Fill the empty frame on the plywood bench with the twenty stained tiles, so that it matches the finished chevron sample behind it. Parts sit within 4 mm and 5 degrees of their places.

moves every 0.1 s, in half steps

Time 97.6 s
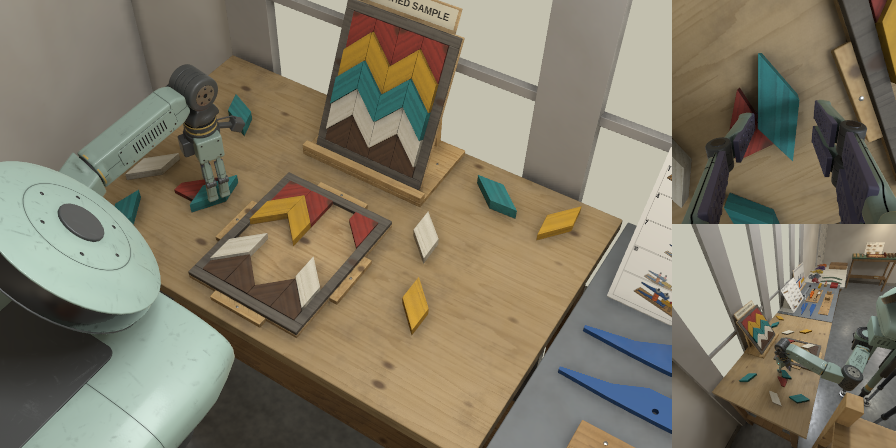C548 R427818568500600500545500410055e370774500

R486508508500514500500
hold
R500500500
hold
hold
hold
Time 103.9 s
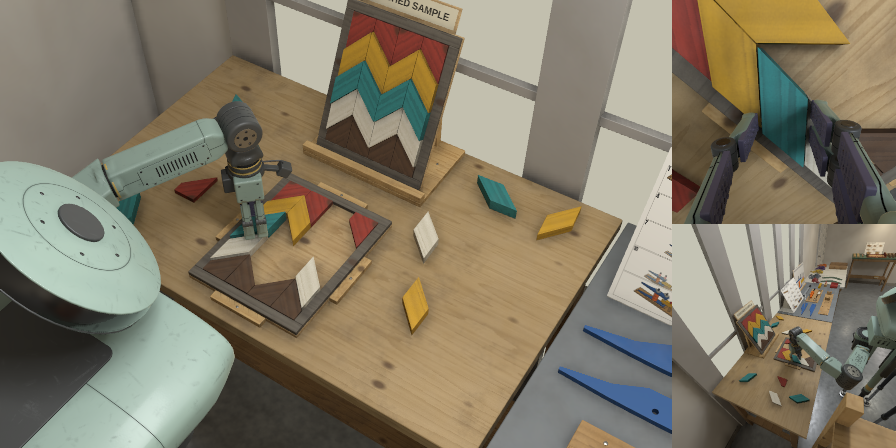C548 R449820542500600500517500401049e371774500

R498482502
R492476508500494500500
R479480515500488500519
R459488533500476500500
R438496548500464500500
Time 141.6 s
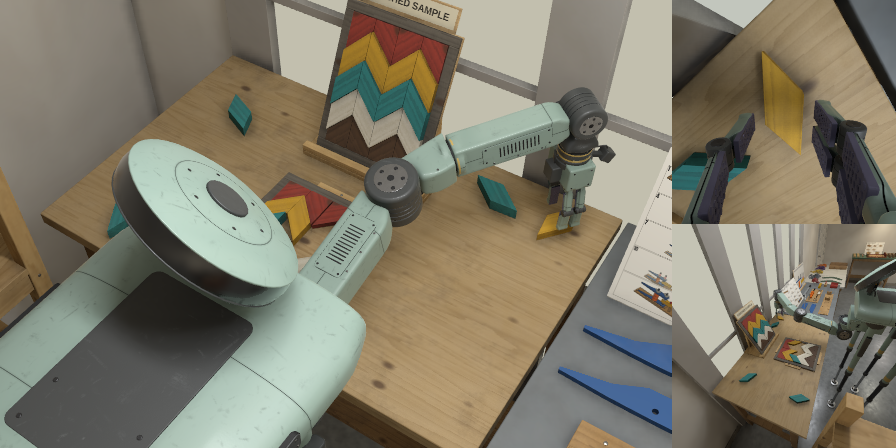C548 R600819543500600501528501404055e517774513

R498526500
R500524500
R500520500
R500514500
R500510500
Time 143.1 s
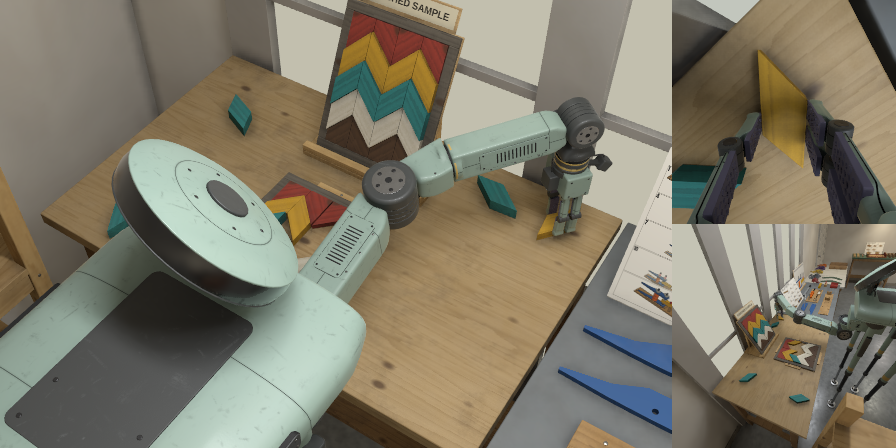C548 R600824543500600500528500404041e516777515

R500500500500500500495
hold
hold
R494486500
R484470499
R458448499
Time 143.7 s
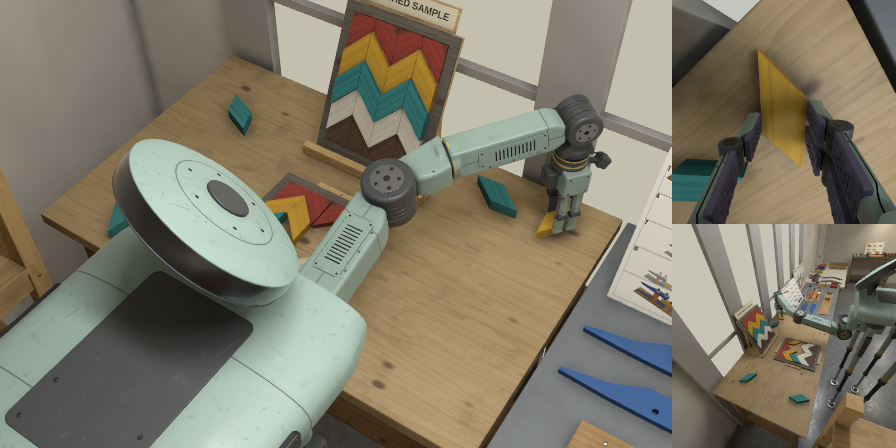C548 R599822543500600500528500404041e514775515

R432440498
R402446497500502500500
R380462494500504500500
R368480494498504502500
R360492495498504502500
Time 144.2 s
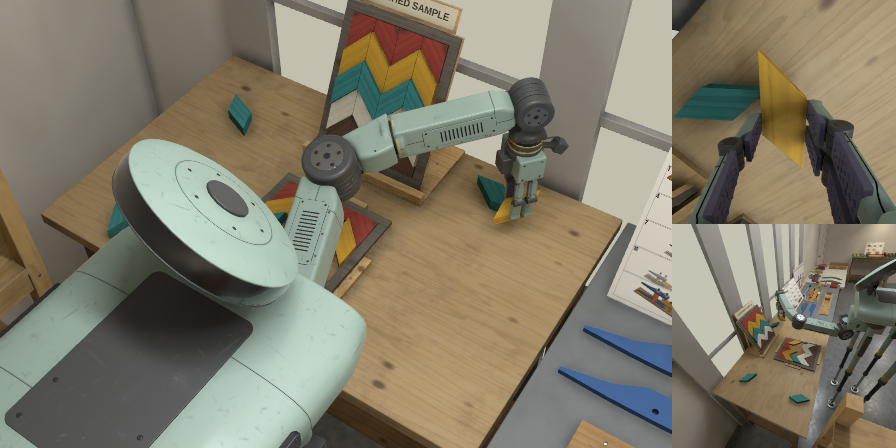C548 R574810542501600502526501404041e487769525

R362500494496504502500
R364500494498504502500
R362500494498504502500
R360500495498504502500e367484478
R362500494e369482466
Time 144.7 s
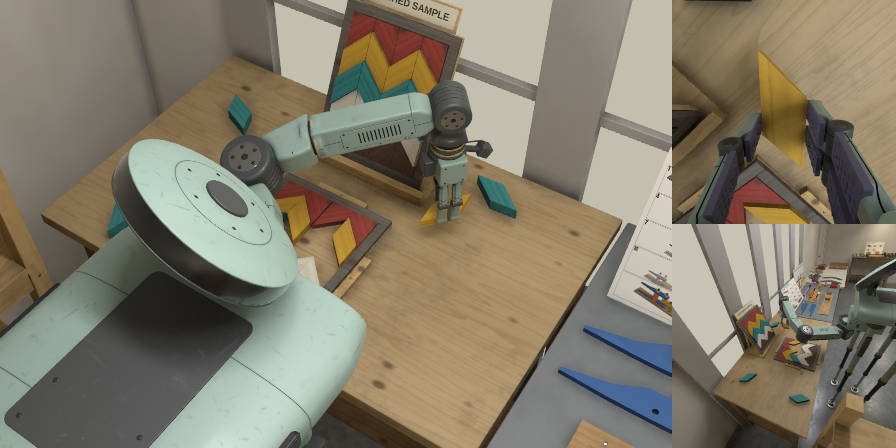C548 R539810540501600501523501403041e451768525

R360500493498504502500
R364500494
R362502496498504502500e380498440
R362504496498504502500e382488426
R366506494498504502500e392500424
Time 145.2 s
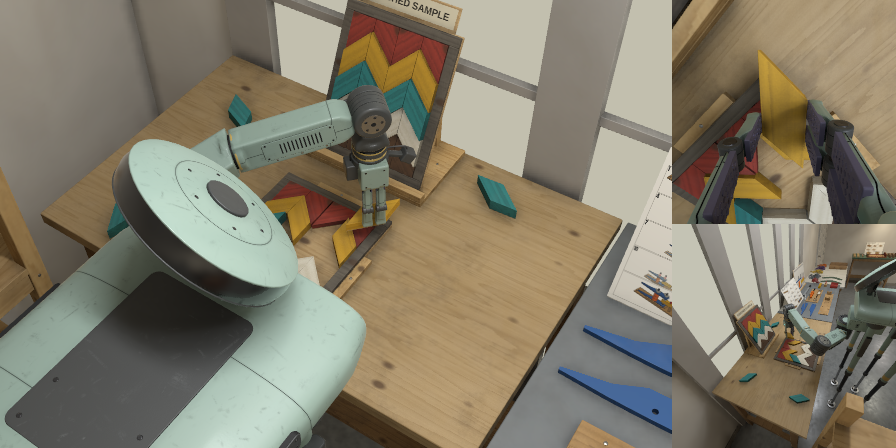C548 R507811539501600501520501402041e419767511

R380514494498504502500
R398524497
R428526498e450506450
R458522499500502500500e469482459
R482512499e489480478
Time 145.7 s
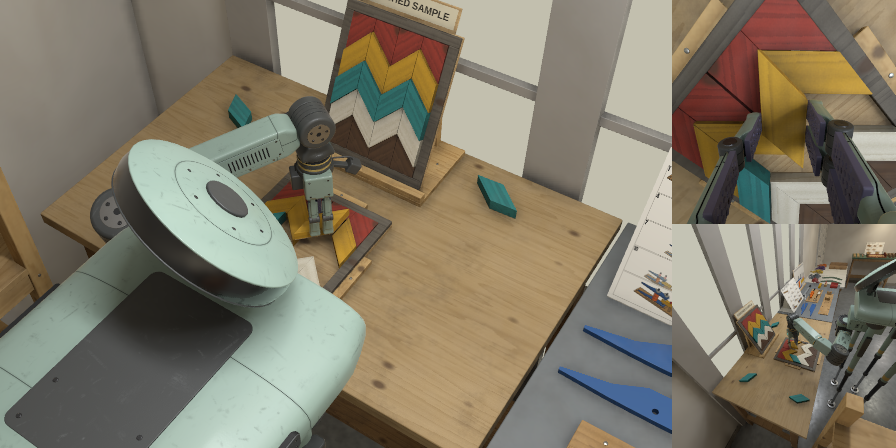C548 R481816538500600500518500402041e402769497

hold
hold
hold
hold
R500502502
R500504502
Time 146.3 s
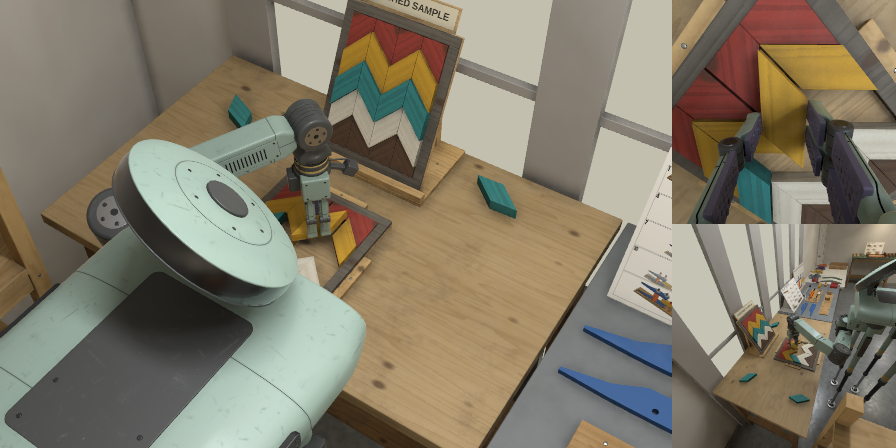C548 R481816538500600500517500401041e402768496

R500508502
R500512500
R500512500
R500512500
R500512500
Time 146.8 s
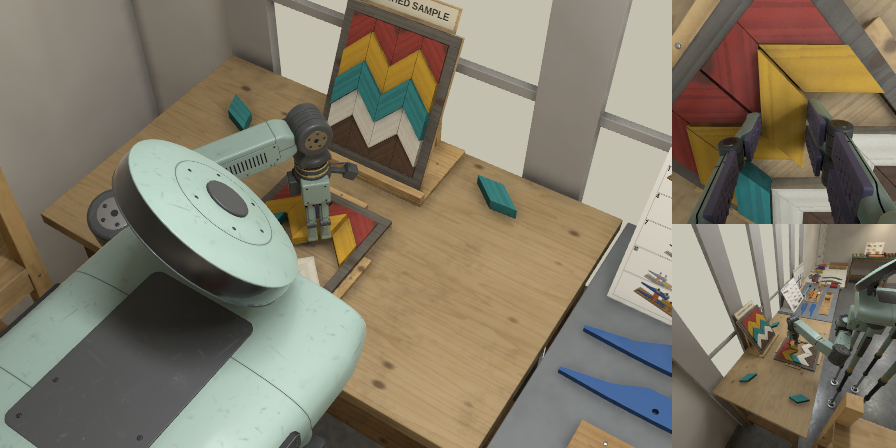C548 R481819538500600500517500401041e401770496

R500512500
R500512500
R500512500
R502508500
R506504502
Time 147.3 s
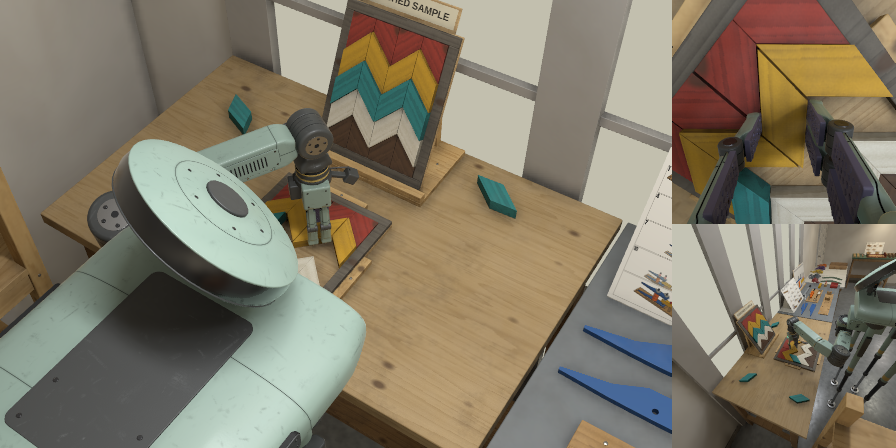C548 R481822538500600500517500401041e401771496

R506500504
hold
R500500500500500500500
R500500500
R500500500500500500510
R500500500500500500508
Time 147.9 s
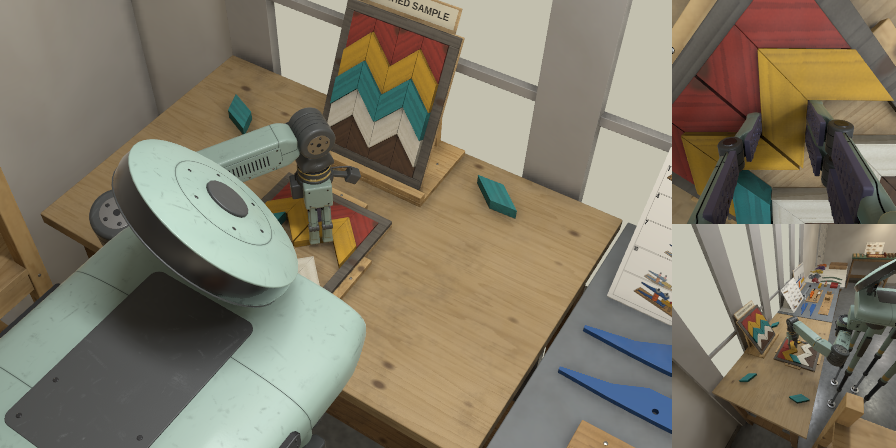C548 R481822539500600500517500401041e402771497

hold
hold
hold
hold
R500488500
R496474502500498500500
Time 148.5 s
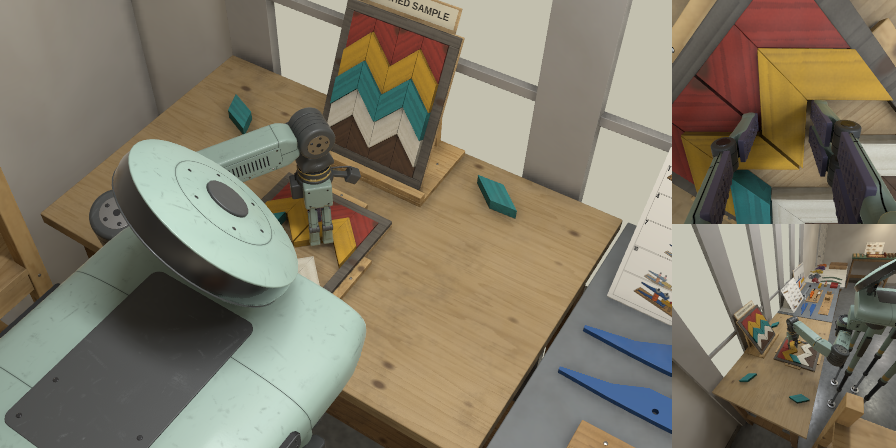C548 R481822539500600500517500401049e402771497

R482462503500492500500
R462462507498486500506
R430474514498474500500
R401488519500462500500
R377498524500452500500
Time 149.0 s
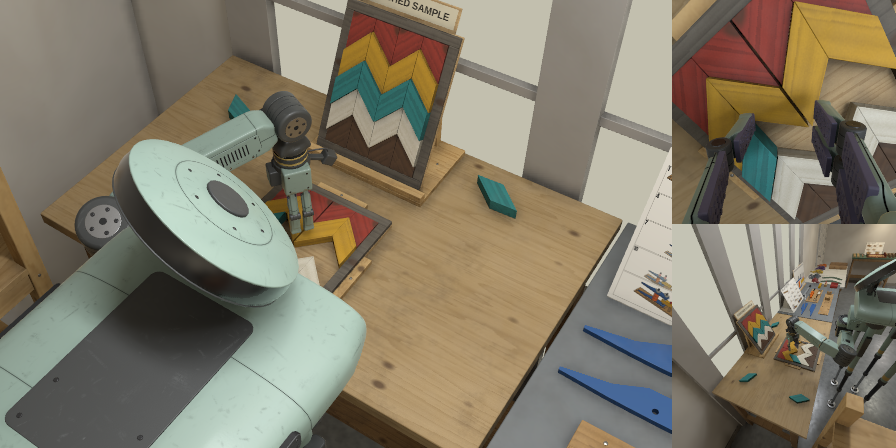C548 R468814541500600500534500406055e396768488

R365500526500448500500
R363500526500448502500
R359500525500446502500
R361500526500448502500
R359500527500446502500
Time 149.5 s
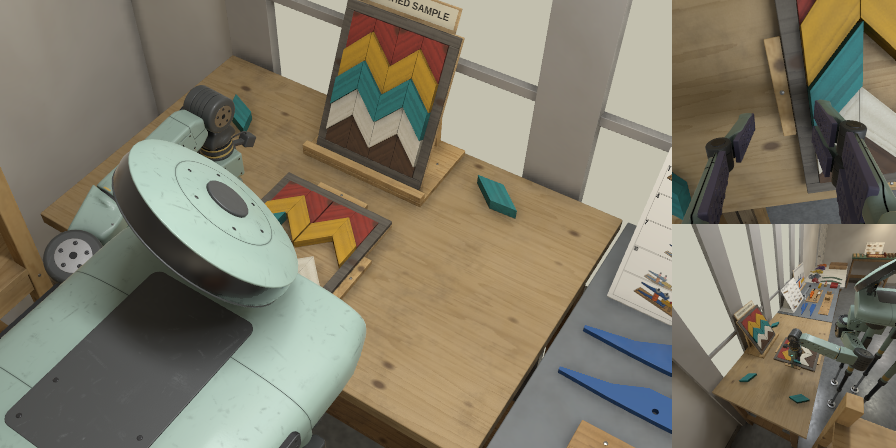C548 R433814548501600500573499432055e387769472

R359500527500446502500
R363502526500448502500
R365504526502448502500
R367506528502450502500
R377514526500452502500
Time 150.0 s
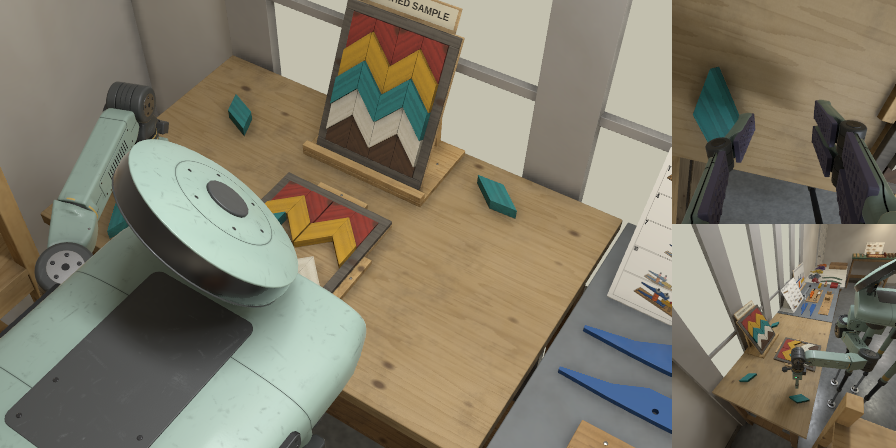C548 R397815555501600500596499473055e385770467

R397520521500460502500
R431524516502472502500
R462520511502486502500
R484512505500494502500
hold
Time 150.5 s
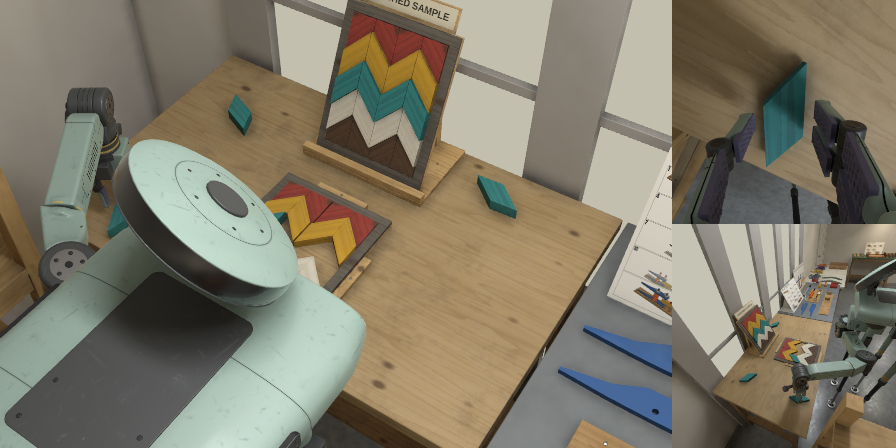C548 R381819558501600500600499495055e385773469

hold
hold
R500506502
R502512502
R502516500
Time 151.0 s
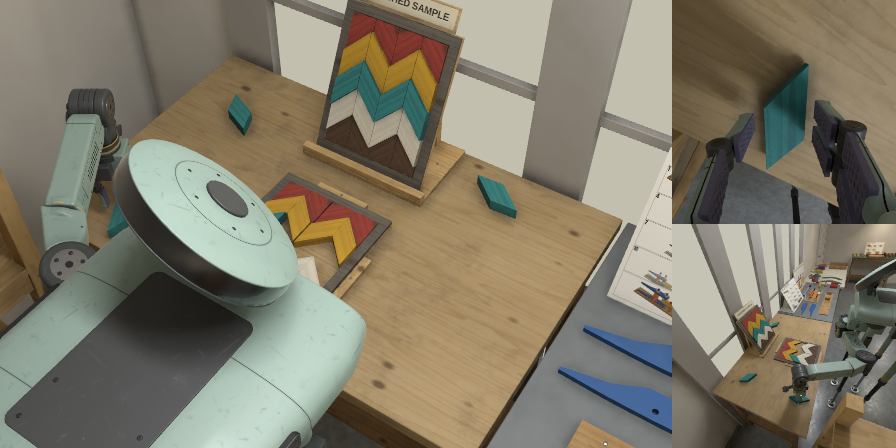C548 R381820558500600500600500495055e385773469

R502514500
R500510500
R500506500
hold
hold
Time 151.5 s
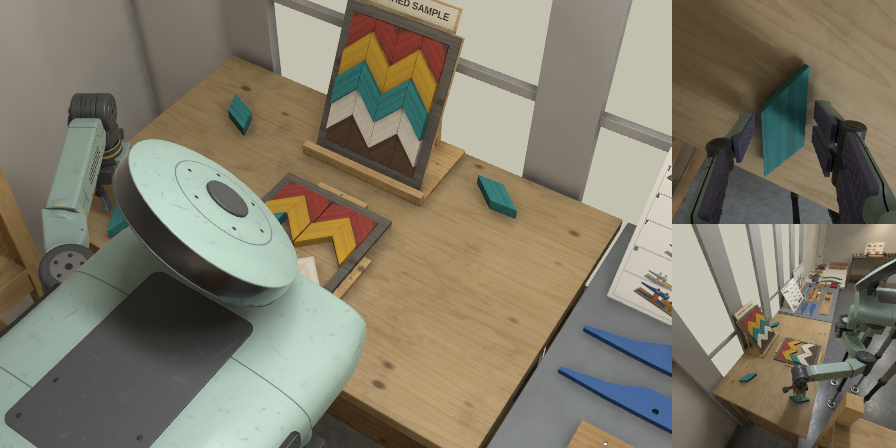C548 R381823558500600500600500495055e385774469

R500500500502500500483
hold
R500500500500500500500
hold
R500500500
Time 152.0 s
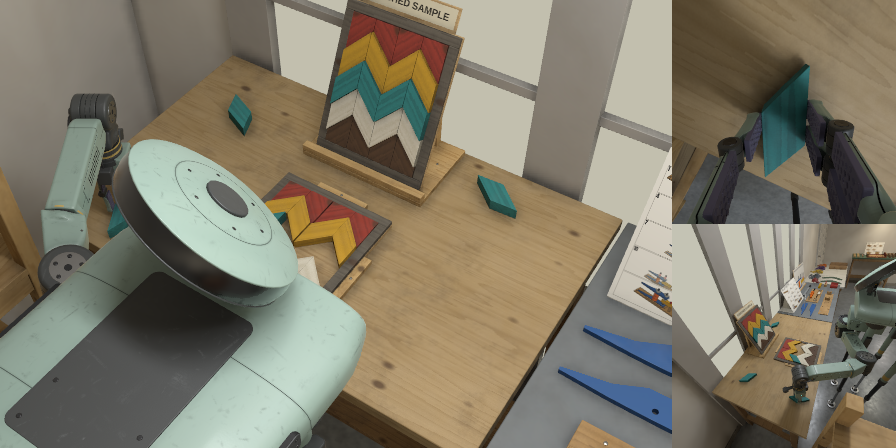C548 R381823558500600500600500495042e385774469

R500500500500500500495
R500500500500500500495
hold
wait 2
R506486498500504500500
R514468492500512500500
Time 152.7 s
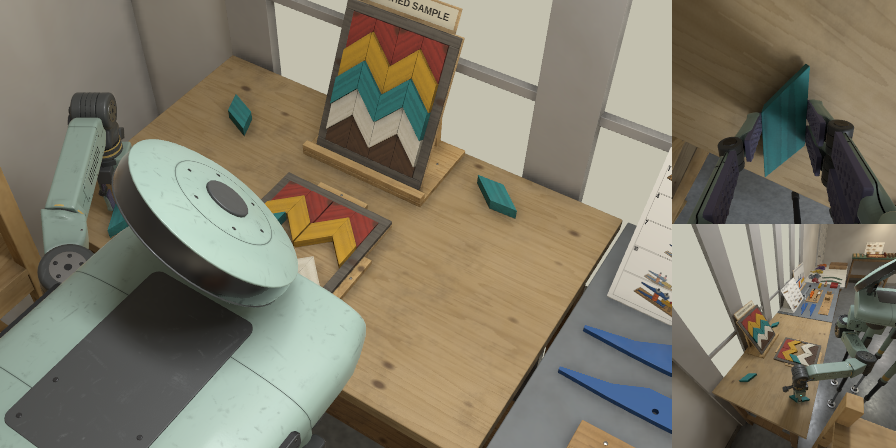C548 R382821558500600500600500493041e385774469

R539448483500532500500
R567438474500554500500
R599446463500578500500
R620462454498596500500
R630480448498604500500
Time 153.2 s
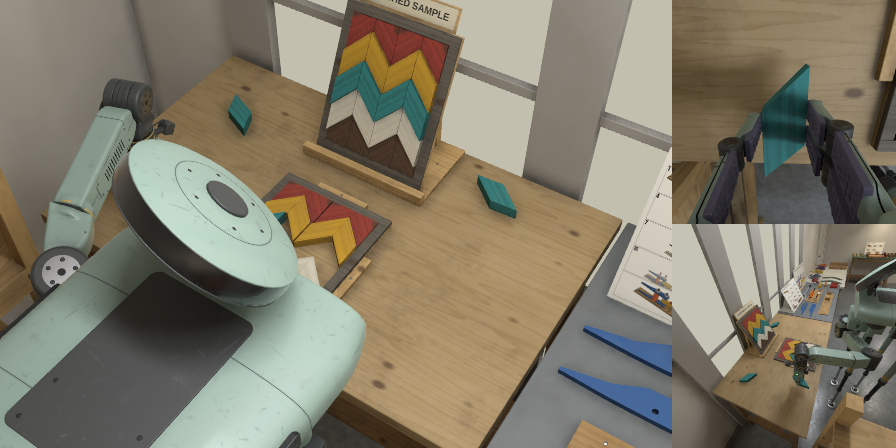C548 R404809549499600501577501436041e385768464

R634492448498606500500e500484486
R636500448498608498500e502486494
R638502446498610498500
R638502446498610498500
R634500448498608498500e513490532
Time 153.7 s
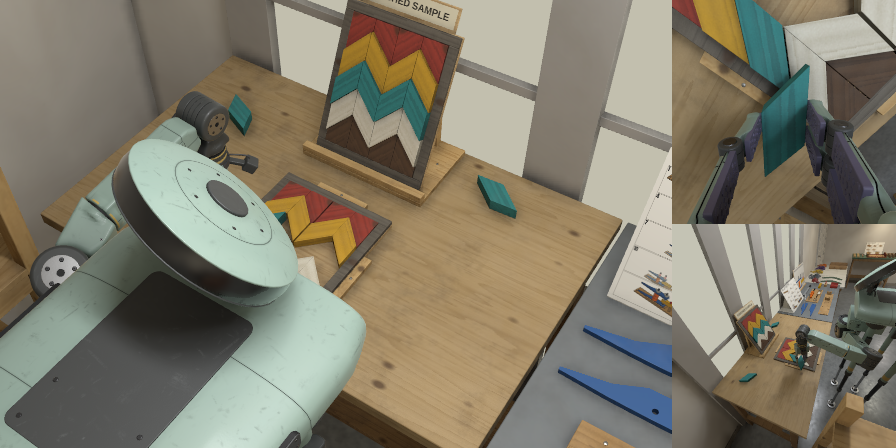C548 R435809537499600501502501400041e385768464

R636500446496610498500e521482543
R636500446498608498500e524496561
R636504448498606498500e527514579
R632508450498604498500e537516591
R622516454498596498500e543518591
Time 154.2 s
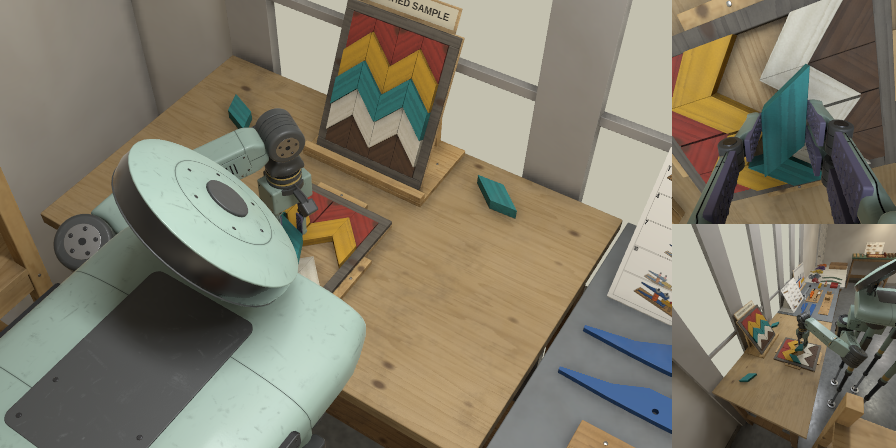C548 R472809522499600500415499448041e392767480

R603522459498584498500
R571524472500558498500
R543522483500534498500
R520514493500514498500
hold
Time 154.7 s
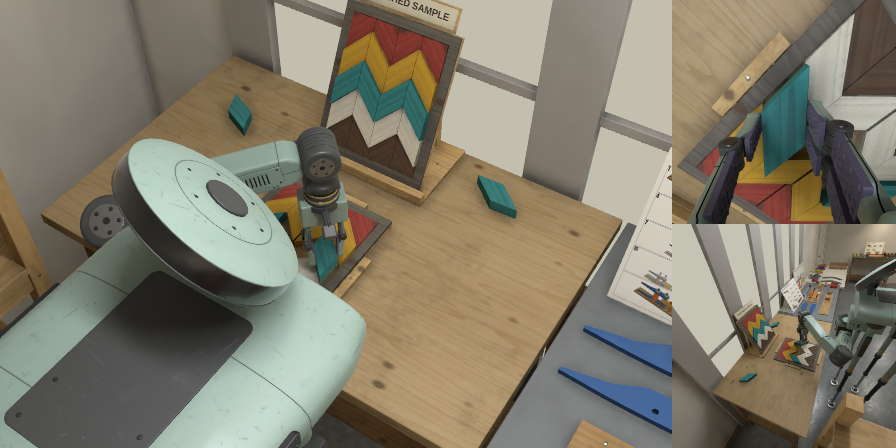C548 R485814517500600500402500482041e399770494

hold
hold
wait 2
R500502502
R500504502
R500508502
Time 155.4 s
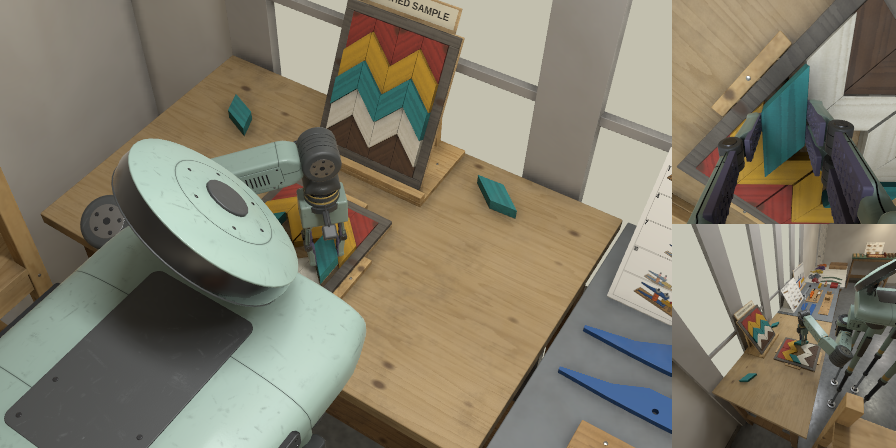C548 R485815517500600500402500482041e399771494

R500510500500502500500
R500512500
R500512500
R500512500
R500512500
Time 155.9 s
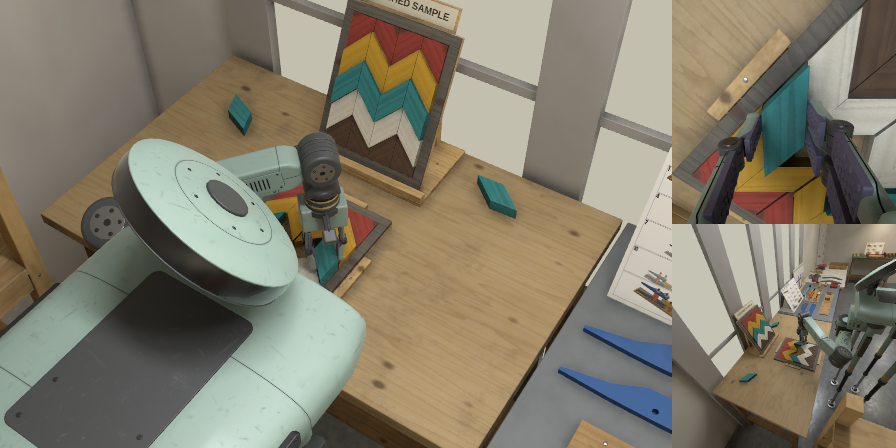C548 R485818517500600500401500483041e399772494

R500512500
R500512500
R500510498
hold
R502500500
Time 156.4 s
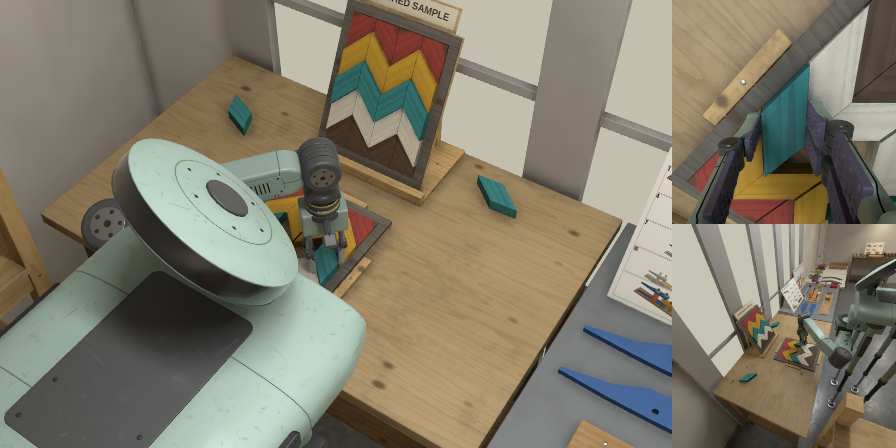C548 R485820517500600500401500483041e399773494

hold
R500500500
hold
hold
hold
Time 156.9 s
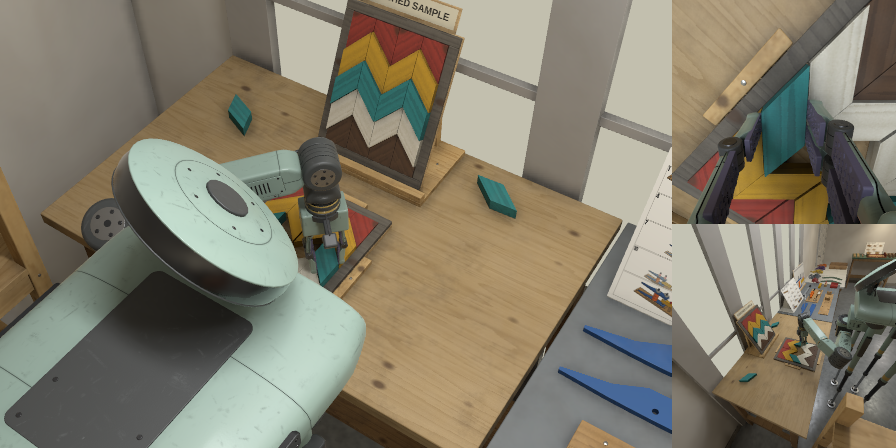C548 R485820517500600500401500483041e399773495

R500500500500500500510
R500500500500500500508
hold
hold
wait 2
R500488500
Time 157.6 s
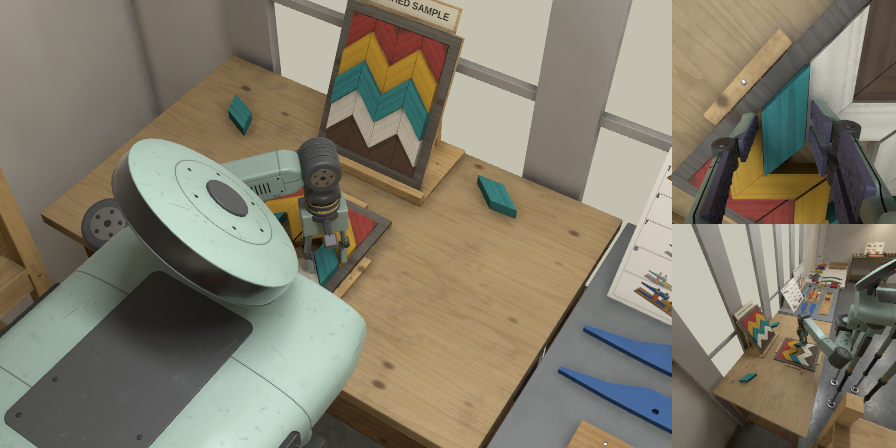C548 R485820517500600500401500483049e399773495

R504478502500496500500
R514470506500486500500
R528472513500472500506
R551480526500448500500
R573492536500424500500
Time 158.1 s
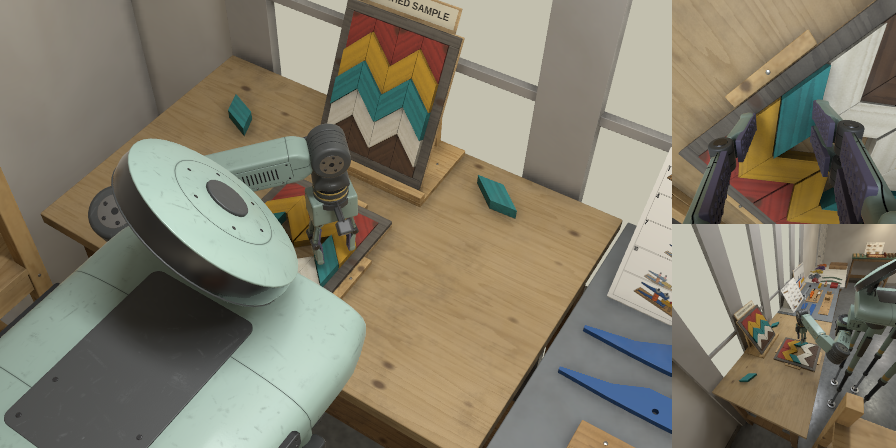C548 R489815519500600500405500469053e404766498

R593500545500404500500e584458559
R602500549500392500500e596484571
R608500552500388500500e602496571
R608500554502386500500e604508567
R608502554502386500500e604498553
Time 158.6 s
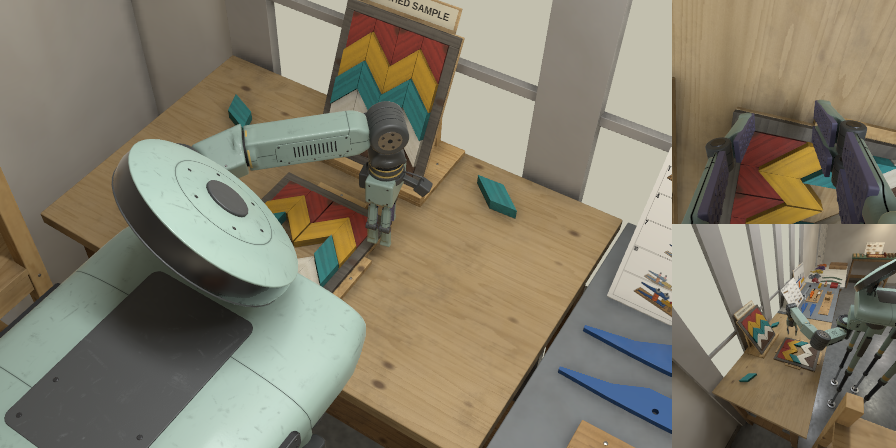C548 R517814532499600499473499404055e429761515

R606502551502388498500e603504545
R608500554502386498500e607502537
R608502554502388500500e609498528
R606502553502388500500e612486516
R608500552504386500500e614502514
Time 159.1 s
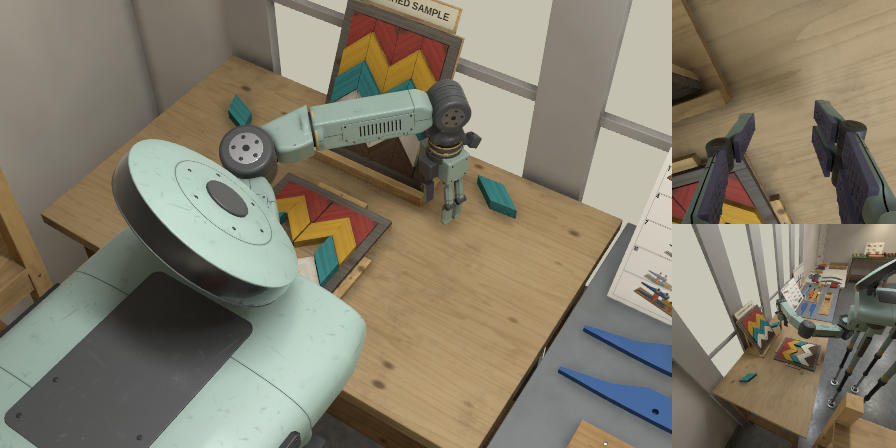C548 R544814546499600499567500426055e458760523

R604502551504390498500e612520514
R604508551502392498500
R593516547502402500500
R581522539502416500500
R553524526502442498500
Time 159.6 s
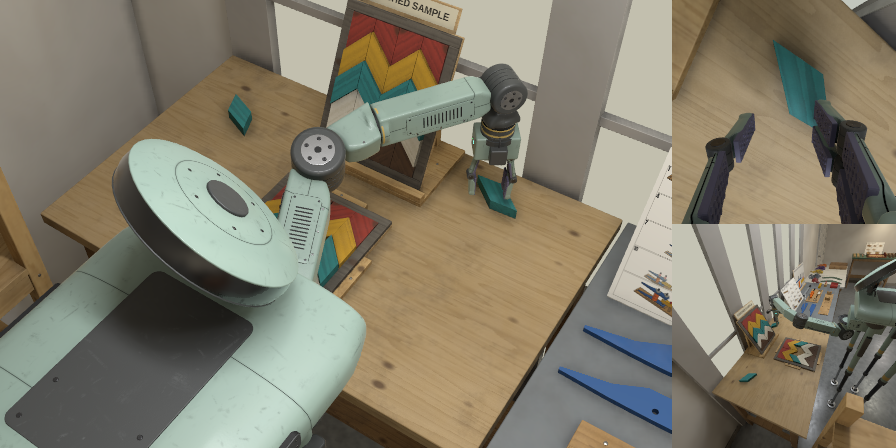C548 R569816558499600499600501506055e486764523

R531522517502466498500
R514514508502484500500
hold
hold
hold
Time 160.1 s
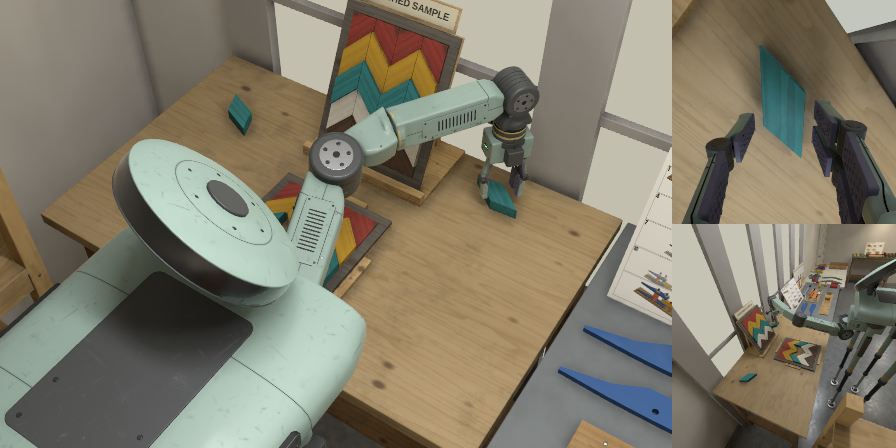C548 R573820560499600500597501522055e492766523

hold
hold
R500506500
R500510500
R500514500
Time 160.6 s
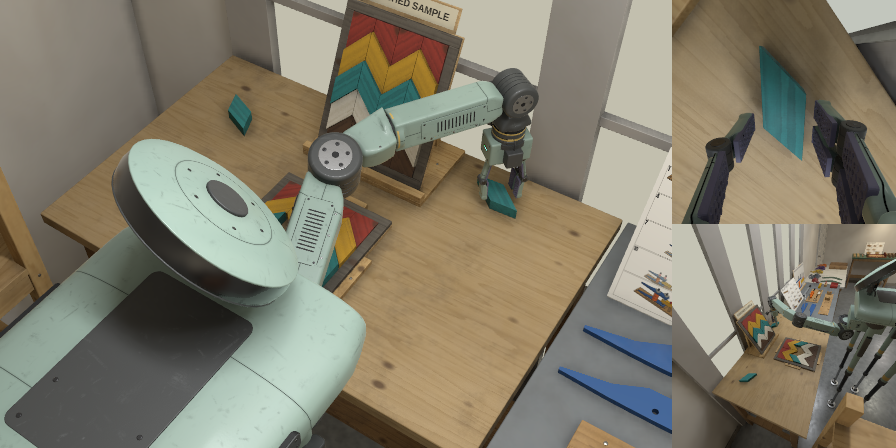C548 R573820560500600500598501522055e491766523

R500514500
R500510500
R500506500
hold
hold
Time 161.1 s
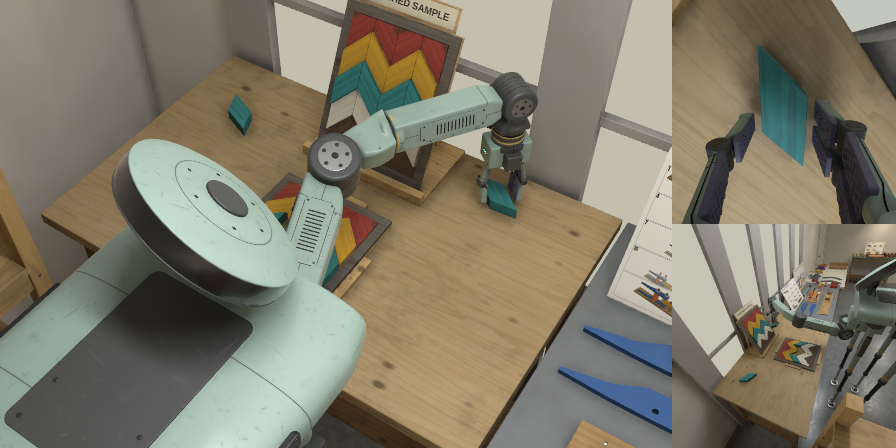C548 R573823560499600500598501522055e491767523

R500500500500500498483
hold
hold
hold
hold
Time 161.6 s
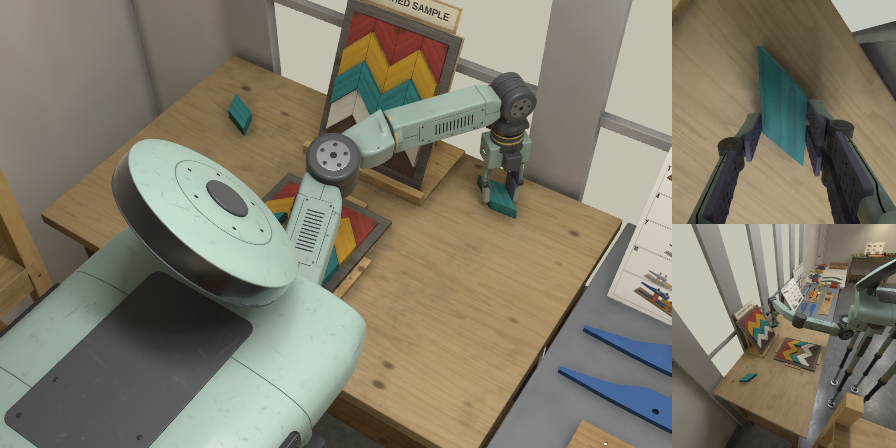C548 R573823560500600500598500522041e490767523

R500500500500500500495
hold
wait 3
R494486496500504500500
R486470494500508500500
R463448483500518500500
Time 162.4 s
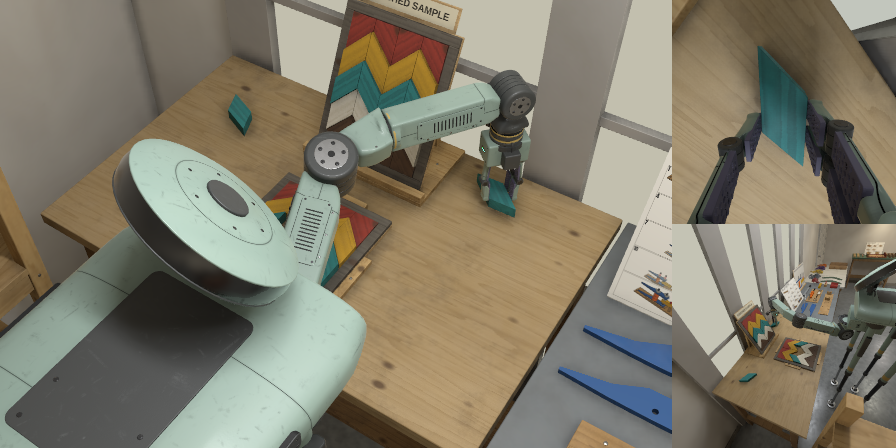C548 R572820559500600500598500520041e489766523

R437438474500528502500
R407446463500542500500
R387464456500552500500
R375482452498558502500
R370492450498560502500
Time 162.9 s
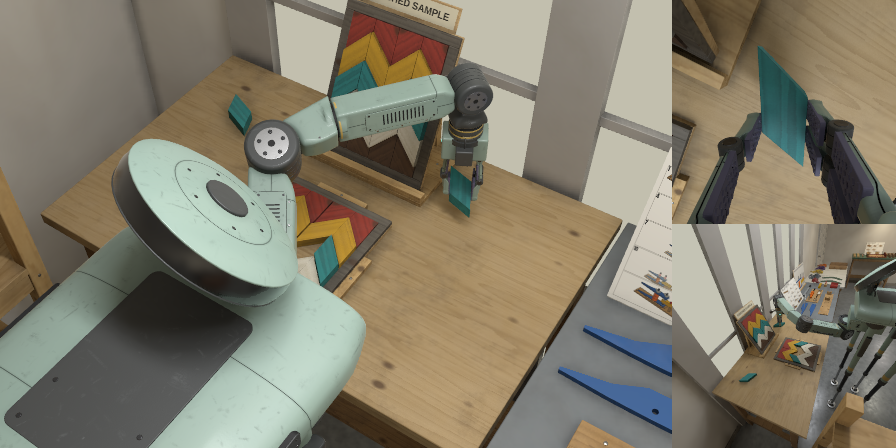C548 R549809550501600501598499482041e462757522

R367500452498562502500
R365500454498562502500e369520474
R367500456496560502500
R367500458498560502500
R369500460498560502500
